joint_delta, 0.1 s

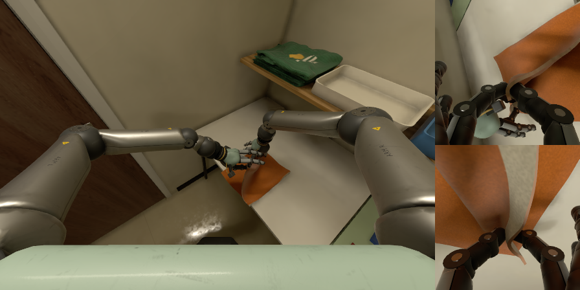R joints 80 26 -119 69 -52 -4 77, 620 -232 807, 14 -4 -99, 52 85 3, 0, tips 0 -10 146, 23 81 144, 0 7 147, -23 87 141. L joints 70 26 -100 98 -27 0 66, 470 -135 938, 0 -77 -64, -6 64 -77, 0, tips 0 12 146, 23 -78 145, 0 -5 147, -23 -78 145. Torso joints 825. Base. Head 0 53. Camera 131 -1 1543, 60 0 -80, 0 -100 0

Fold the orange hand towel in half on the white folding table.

R516525510539482483525500t500535477i500497501m500452460r500497502 L494512500520507487497500t500466478i500499500m500547460r500499500 B500500500 E499500
